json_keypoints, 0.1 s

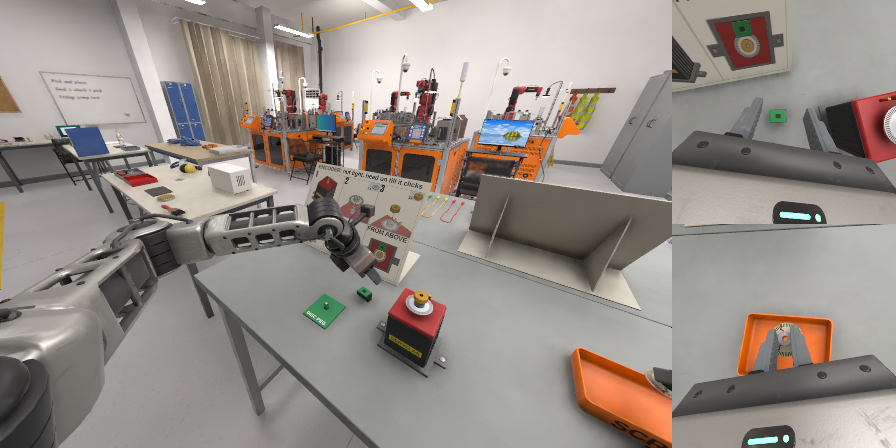R 537 -314 936, 65 10 -75, 15 -99 0, 18. L 530 185 950, 51 -25 -82, -53 -85 -7, 58. Base. Camera 120 45 1301, 77 43 -47, 49 -87 0
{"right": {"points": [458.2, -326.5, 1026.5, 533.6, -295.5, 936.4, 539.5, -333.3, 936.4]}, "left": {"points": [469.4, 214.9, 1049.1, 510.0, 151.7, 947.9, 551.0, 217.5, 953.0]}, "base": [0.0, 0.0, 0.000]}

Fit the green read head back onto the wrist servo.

{"right": {"points": [458.2, -326.5, 1026.8, 535.0, -304.5, 936.7, 538.1, -324.3, 936.7]}, "left": {"points": [464.5, 216.6, 1024.9, 517.3, 153.3, 929.5, 548.8, 224.3, 931.4]}}
